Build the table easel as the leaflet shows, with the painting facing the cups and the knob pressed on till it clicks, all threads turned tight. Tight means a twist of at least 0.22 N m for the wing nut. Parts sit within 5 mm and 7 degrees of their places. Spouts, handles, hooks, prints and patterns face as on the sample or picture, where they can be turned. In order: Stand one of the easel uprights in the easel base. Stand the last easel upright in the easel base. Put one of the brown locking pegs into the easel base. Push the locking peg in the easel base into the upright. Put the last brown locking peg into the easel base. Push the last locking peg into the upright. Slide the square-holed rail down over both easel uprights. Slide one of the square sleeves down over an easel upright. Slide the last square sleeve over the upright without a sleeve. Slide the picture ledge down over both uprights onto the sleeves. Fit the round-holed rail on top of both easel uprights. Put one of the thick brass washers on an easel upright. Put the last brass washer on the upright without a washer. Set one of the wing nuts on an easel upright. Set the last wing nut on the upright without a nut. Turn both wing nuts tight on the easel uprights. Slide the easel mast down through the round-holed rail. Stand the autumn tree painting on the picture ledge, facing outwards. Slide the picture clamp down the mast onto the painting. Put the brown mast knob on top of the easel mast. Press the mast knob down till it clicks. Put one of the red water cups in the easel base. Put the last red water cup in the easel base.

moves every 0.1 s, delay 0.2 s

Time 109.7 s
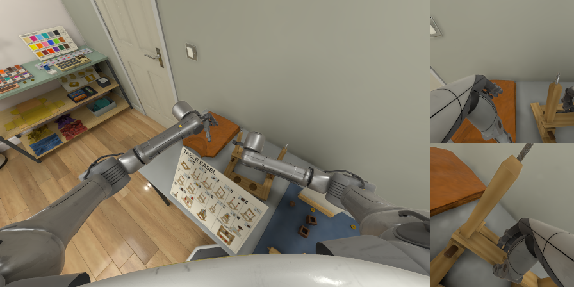C552 R549683369499598482548516586028t514523634i526567635m507568635r488547560e602617295 L497652391538591485480492402104t509510633i525388635m506387635r489387631e417609303

Rt502528492
Rt502528492
Rt502528492
Rt502528492
R500499499t501521495i498491497m499490496
Rt500507499i499497499m500497499
Rt500499500i500501500m500501500
hold
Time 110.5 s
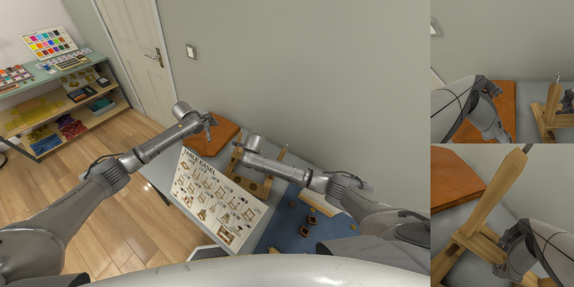C552 R549684369499598482548516586028t514523634i526568635m507568635r488547560e601618294 L497652391538591485480492402104t509510633i525388635m506387635r489387631e417609303

R500497500i500501500m500501500
R500490501t500500499i500501500
R501480501t500498500i500503500m500503500
R504466498502498502500t499495500i500508500m500508500r500499503
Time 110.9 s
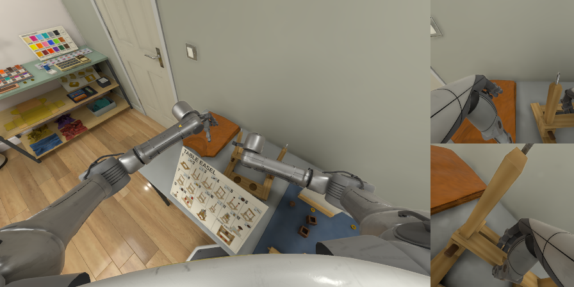C552 R549683369499598482548516586033t514521634i526569636m508570636r488547560e602618294 L497652391538591485480492402104t509510633i525388635m506387635r489387631e417609303

R507456490504495505500t499493500i500512500m500512500r501497507e527485493
R512461470505492508500t499496500r501497507e541485476
R516473451505490510500t500501500i499506500r500498507e549486458
R520487439504490509500m499502500e549487446
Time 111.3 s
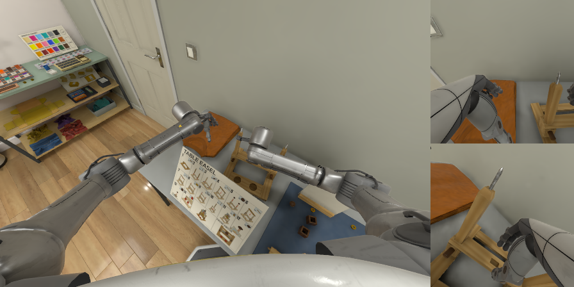C552 R552668364494599487542514590050t513515634i526581636m508581636r489544566e613613289 L497652391538591485480492402104t509510633i525388635m506387635r489387631e417609303

R522495436503491508500t501503500r500500503e546483441
R523502436502491508500e542478438
R525506437501492507500e538473437
R528509438502493507500t500501500e534467436
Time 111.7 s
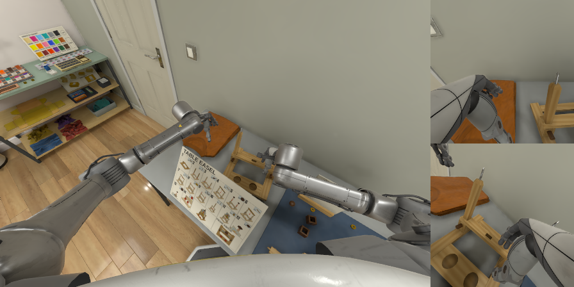C552 R559664343484598491529513595049t513518634i525583636m507583636r489543571e628608272 L496652391538591485480492402104t509510633i525388635m506387635r489387631e416609304

R530511440502495506500
R534513442502496506500
R537515444502497506500
R541517448503498506500
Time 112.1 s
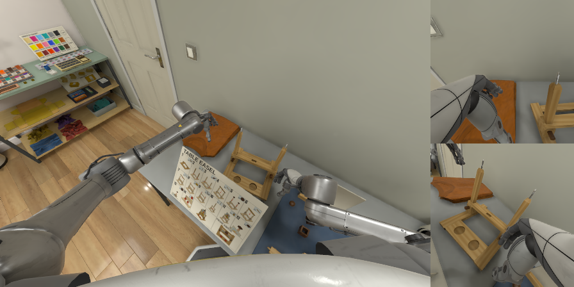C552 R573669315475597493518512598048t513519634i525583636m507583636r489544571e644591238 L496652391538591485480492402104t509510633i525388635m506387635r489387631e416609304

R546519453503500505500
R551520460504502505500
R555521468505504505500
R557523479506506505500
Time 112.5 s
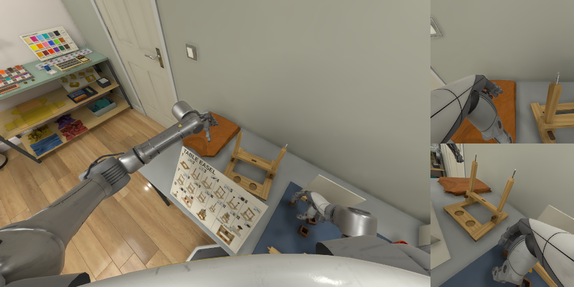C552 R592676297468595497517509598048t513519634i525583636m507583636r489544571e645579212 L496652392538591485480492402104t509510633i525388635m506387635r489387631e416609304

R555523490506507505500
R539521499506506504500
R521517502505504503500
R507509502503502502500
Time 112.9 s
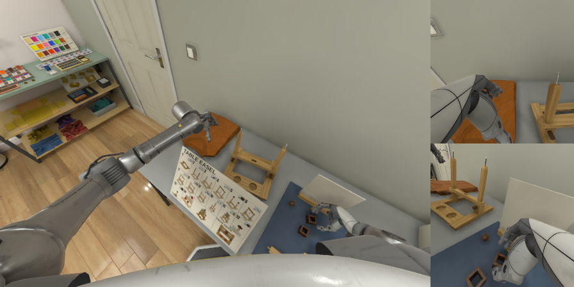C552 R612684292461592506523503597048t513519634i525583636m507583636r489544571e638582199 L496651392538591485480492402104t509510633i525388635m506387635r489387631e416609305

R501502501
hold
hold
hold
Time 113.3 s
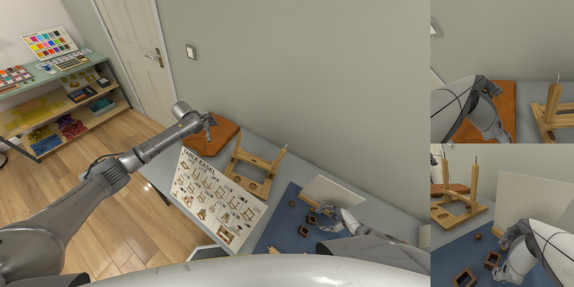C552 R615688293459590511526500597048t513519634i525583636m507583636r489544571e634588196 L496652392538591485480492402104t509510633i525388635m506387635r489387631e416609304

hold
R500499499
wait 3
R497505501
R494512502
R491517503
